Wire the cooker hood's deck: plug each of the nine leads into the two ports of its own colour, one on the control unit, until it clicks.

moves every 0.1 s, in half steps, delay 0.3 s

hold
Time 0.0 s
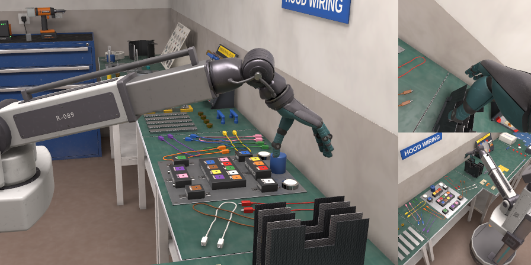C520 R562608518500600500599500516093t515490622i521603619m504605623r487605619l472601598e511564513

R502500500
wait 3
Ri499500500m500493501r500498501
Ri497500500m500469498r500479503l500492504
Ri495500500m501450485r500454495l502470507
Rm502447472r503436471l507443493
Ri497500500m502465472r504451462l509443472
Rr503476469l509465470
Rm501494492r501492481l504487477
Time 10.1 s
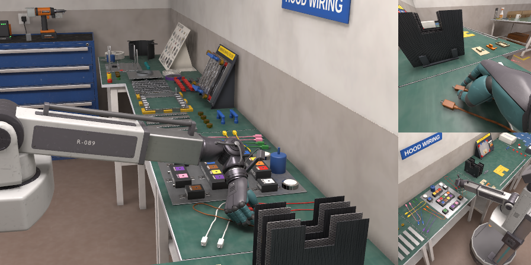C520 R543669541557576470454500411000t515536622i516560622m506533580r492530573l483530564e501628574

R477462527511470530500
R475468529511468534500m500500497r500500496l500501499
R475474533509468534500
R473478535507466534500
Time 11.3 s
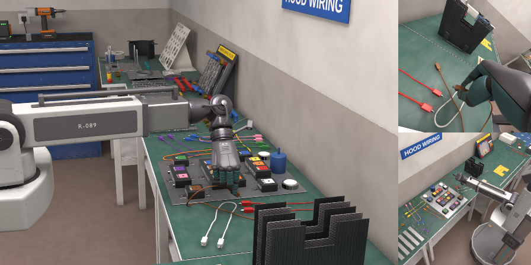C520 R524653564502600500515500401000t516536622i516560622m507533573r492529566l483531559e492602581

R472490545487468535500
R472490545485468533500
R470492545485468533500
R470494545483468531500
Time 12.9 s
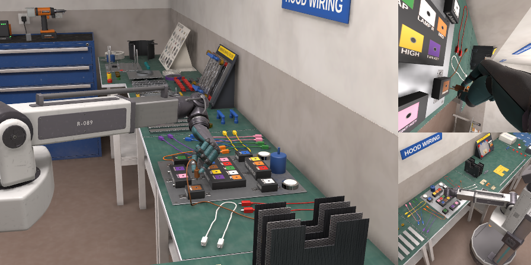C520 R501653593457568441581500442000t516536622i516560622m507533573r492529566l483531558e480613620

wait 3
R498510496508500498500
R496518494516500495500
R496516492512500498500
R500512492
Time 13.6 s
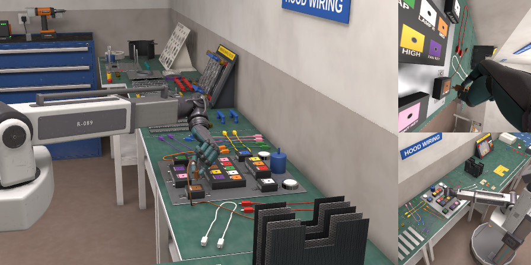C520 R501654593457569441581501441000t516536622i516560622m507533573r492529566l483531558e480613620

R504510492
R504508492
R504506494
R504506494
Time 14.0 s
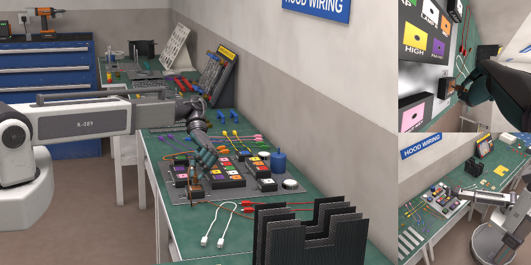C520 R500658592458573446581503442000t516536622i516560622m507533573r492529566l483531558e478614616

hold
R502504500
R500504504t503508497i501494498
R500504504m500500499
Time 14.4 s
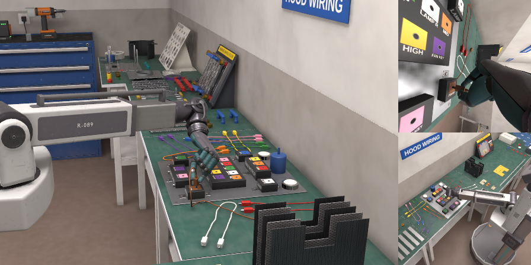C520 R501659591458573446581503442000t515537622i516560622m507533573r492529566l483531558e479615615

R502504502t503509497i501491498
Rt503510497i501489498m500499498r499500497l501500500
R502504498t503511496i502487497l500500499
Rt503512495i502485496m500500498
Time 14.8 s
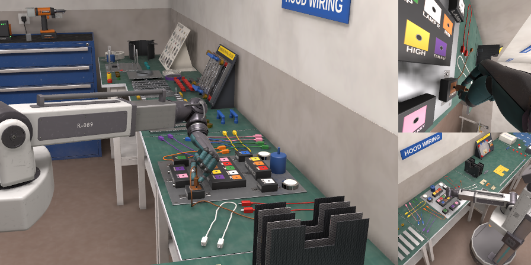C520 R501659592458573446581503442000t515538621i516561622m507533573r492529566l483531558e478615616

Rt504515494i502485496
hold
hold
R500502494512502492500t504515494i502487496
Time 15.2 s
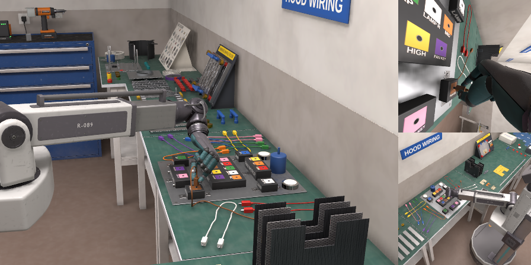C520 R501659592458573446581503442000t515537622i516559622m507533570r492529564l482531557e479616616

R498500492521506483500
R496500492525508481500t504514495i502488497
R498500494527508479500
R498500496527508479500t504512495
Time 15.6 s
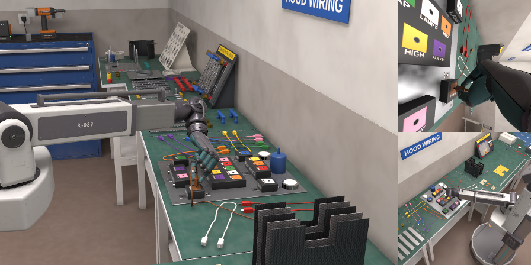C520 R501659591462579452580503440000t515537621i516560622m507533570r492529564l482531557e477613613

R498500498527508479500
R498500496527508477500
R498500492525508477500t500515495i502487496
R498500492525508477500
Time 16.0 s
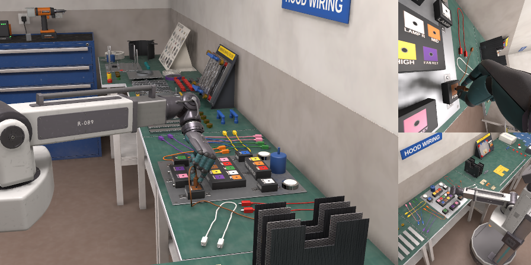C520 R500659592471590468577503437000t517537622i516560622m507533570r492529564l482531557e472610607

R498500492525508477500
R498502494523506477500
R500502496517506481500
R500502498506502494500
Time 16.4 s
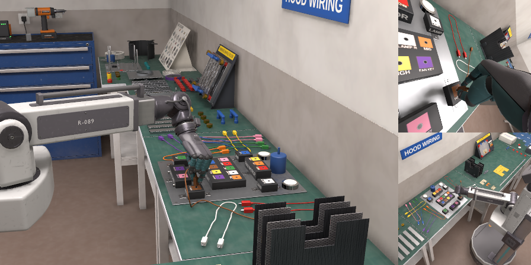C520 R500659591488599490574502432000t515537622i516560622m507533570r492529564l482531557e463607597

R502502500496498504500
R504502500494498506500
hold
hold
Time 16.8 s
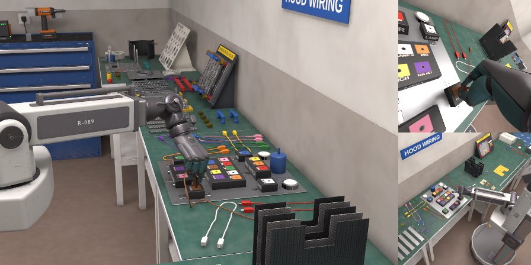C520 R500659591495600496572501431000t515538622i516560622m507533570r492529564l482531557e460607593

hold
hold
hold
hold
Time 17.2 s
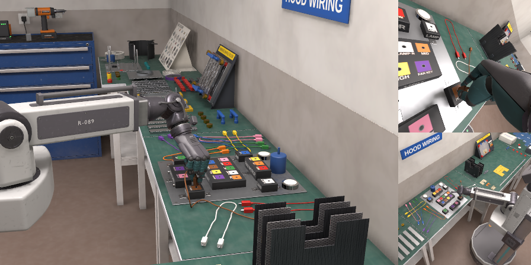C520 R500659591493600494573501431000t514537622i516560622m507533570r492529564l482531557e461607595

R504504496t503517493i503484495
R504508496t503523489i504477492
R504510498t504524489i504476491
R504510500
R502510500
R500510500
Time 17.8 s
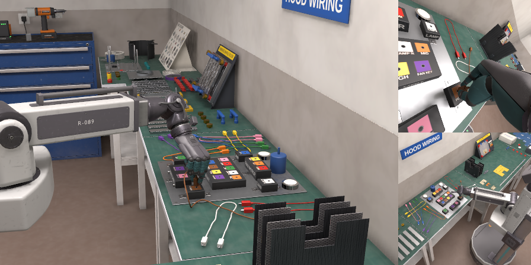C520 R500660591493600494573501431000t514538622i517560622m507533570r492529564l482531557e461607594

hold
hold
R502510498t506527486i505472488
R502514498t506532482i506466484
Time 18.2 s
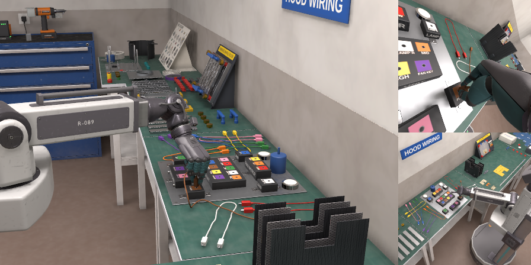C520 R500660591493600494573501431000t513538621i517560622m507533570r492529564l482531557e461608595

R502514498t507533481
R502516500
Ri507465483r500500499
R500516500
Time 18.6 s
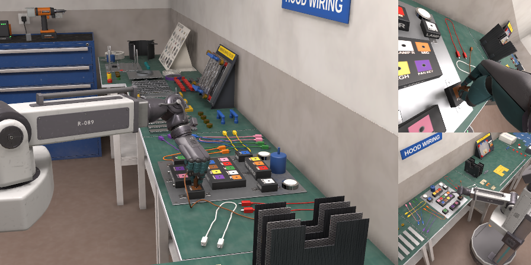C520 R500661591493600494573501431000t513539621i516560622m507533570r492529564l482531557e461608595

hold
R498516498
hold
R500510496
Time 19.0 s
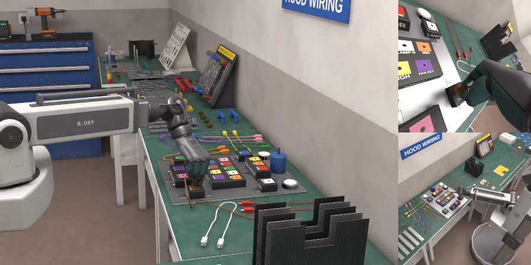C520 R500661591493600494573501431000t513539621i516560622m507533570r492529564l482531557e461609595

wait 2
R502508498t506529484i506468486m500500501r500501500l501500502
R502504498t504514493i503483494m500501507r500501505l501500506
R502502498t503494499i500502500m499501513r500501506l500501511
R502500498t502488501i499509501m499503511r499502511l500501507
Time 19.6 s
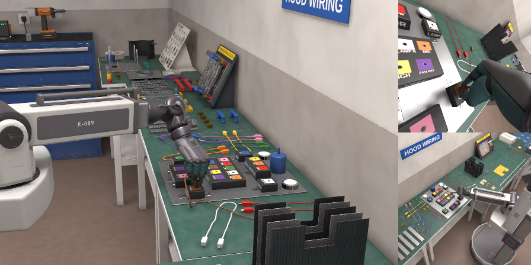C520 R500662591493600494573501431000t513539621i516560622m507533570r492529564l483531557e461609595

Rt502487501i499510501m499504511r499502509l500501504
R502498500m500504510r499500505l500501502
R502492498t500497500i499503500m500503509r500501502l500501505
R502484498i499500500
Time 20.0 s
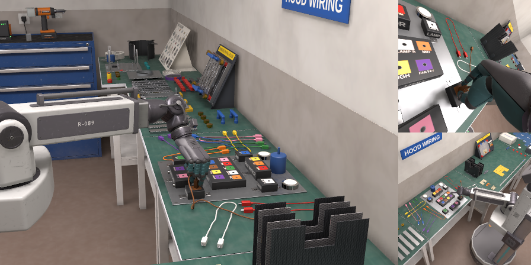C520 R500661591493600494573501431004t515531621i516565622m506534581r492530574l482531565e461608595

R502474498i500499500
R502466498
R502466498m500499499l500500501
R502470498m500499496
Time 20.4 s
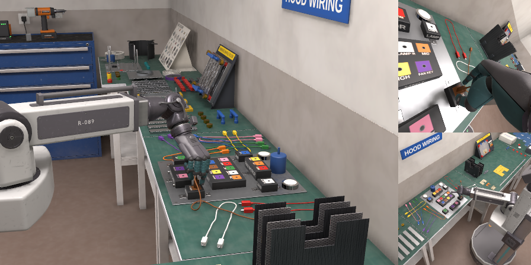C520 R500659591493600494573501431013t515526622i515570623m506538590r491532578l482532569e461607595

R502484498
Rm500499498
R502500498m500499499
hold
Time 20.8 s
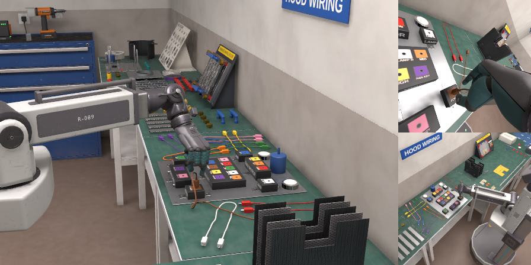C520 R500652591493600495573501431013t515526622i515569623m506537588r491532578l482532570e461601595

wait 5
R510482494502504498500
R518464487504510496500
R531462477510526490500
R545472466515540481500
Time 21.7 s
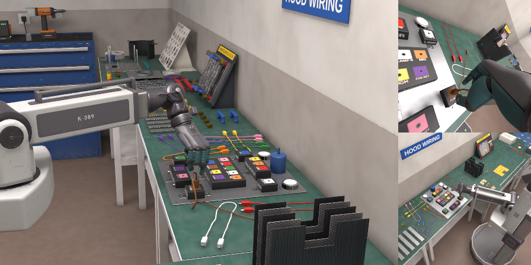C520 R500651591493600495573501431012t515526622i515569623m506536587r491532578l482532570e461600594

R554482458517546475500
R558490456515548473500
R560496456511550474500
R562502456509550472500
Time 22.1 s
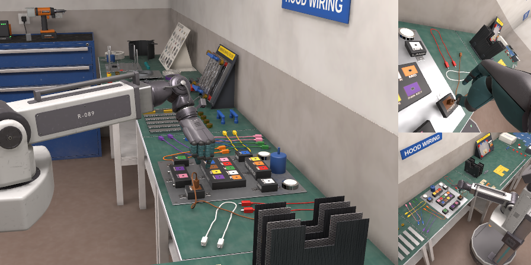C520 R508644586503600504556501417012t515526622i515569623m506536587r491532578l482532570e468595590

R562506456507548472500
R562510456503548472500
R564516455501548470500
R564522455499548470500
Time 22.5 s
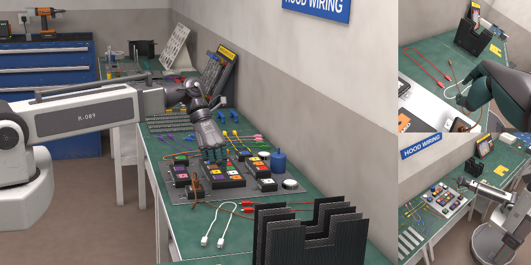C520 R522643577525596507523501403012t515526622i515569623m506536587r491532578l482532570e479597587

R560528458495548470500
R558536460493548470500
R551544464493544474500
R543548466491540478500
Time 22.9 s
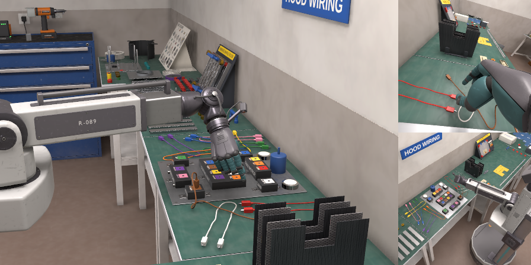C520 R536647567546589495487501401012t515526622i515569623m506536587r491532578l482532570e492605587

R529544473493526484500
R517540479496514492500
R507532486
R504526490
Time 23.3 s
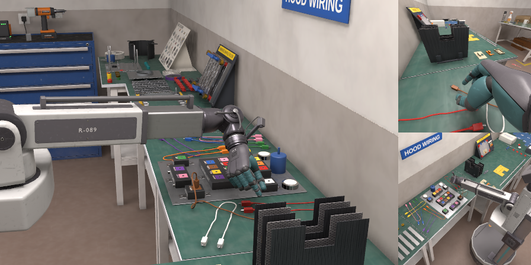C520 R547656559556578473457500410012t515526622i515569623m506536587r491532578l482532570e505617588

R502514494
hold
hold
R500500498
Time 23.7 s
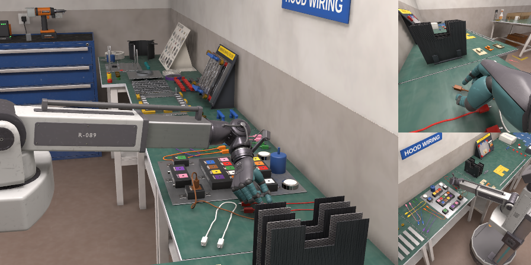C520 R548662556557577470454500411012t515526622i515569623m506536587r491532578l482532570e507622587

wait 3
R507514482t500503500i500498500
R513526467500502500500t500504500i500497500
R511528468t500502500i500498500r500499499
R507524480t501513496i502487497m500499497r500499497l501500499
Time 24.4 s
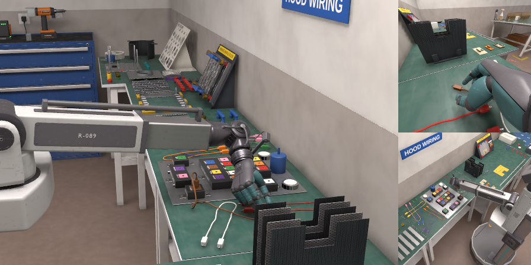C520 R548663556557577470454500411012t515526622i515569623m506536587r491532578l482532570e507623586

R504522488t500501501i500499500m500501500r500499500l500500501
R502518492t500507498i501491498m500500499r500499498l500500499
R500514496t501510496i502488497m500499496r500499496l501500497
R502512496t499496501i499504501m500500501r500501500l500501501
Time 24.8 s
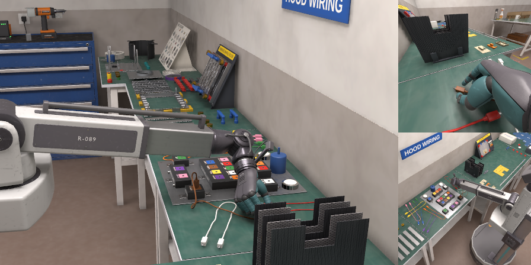C520 R550669550557577470453500411000t516534620i516560622m506536585r491531577l482532569e509628582

R502508498t499494502i499508501r500501501
Rt498493502i498509501l500501502
Rt498493502i499505500l500500501
Rt498496502i499505501
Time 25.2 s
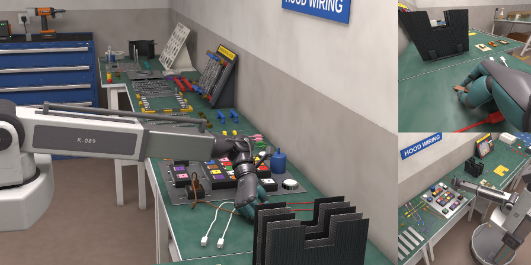C520 R550671549557576470453500412000t516534620i516561622m506536585r492531577l482532569e509630581

Rt499505499i501496500m500499499r500499498l501500500
R502502498t500512496i502489498m500498496r500499496l501499496
R502500498t500516494i502484496m500498496l502499496
Rt500514495i502486496m500498496r500499496l502499496
